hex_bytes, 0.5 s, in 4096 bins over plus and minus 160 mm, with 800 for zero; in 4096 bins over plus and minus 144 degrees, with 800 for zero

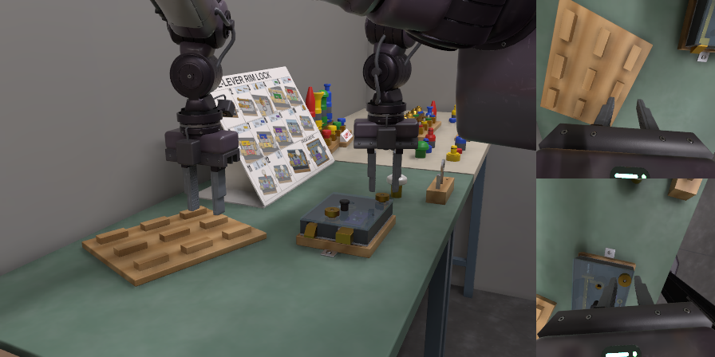R 208 276 892, 1 100 0, 98 -1 -17, 30. L -107 266 770, 1 100 0, 88 -1 -48, 39. Base. Camera 1208, -1 28 96, 100 2 0

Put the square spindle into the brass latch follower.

C1DB1F70B8087FE88DC9A8068017FF800800800A53800800800
